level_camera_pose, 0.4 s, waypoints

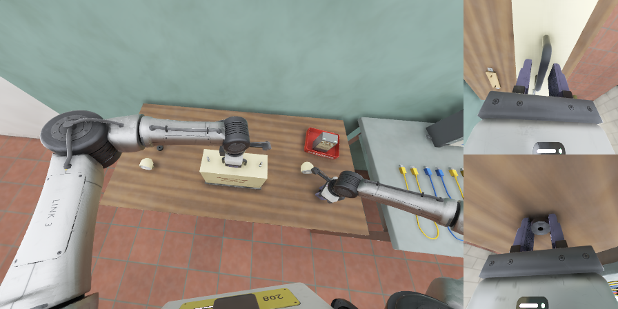R 418 722 128, 0 100 0, 65 0 76, 30. L 10 525 214, 0 100 0, -11 0 -99, 32. Base. Head -7 66. Camera 738, 0 91 41, 100 0 0
R604681282500600500565500576030 L502631304500600500489500401032 B500500500 E500500

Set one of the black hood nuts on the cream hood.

R604681282500600500565500576000 L499616305500600500490500400050
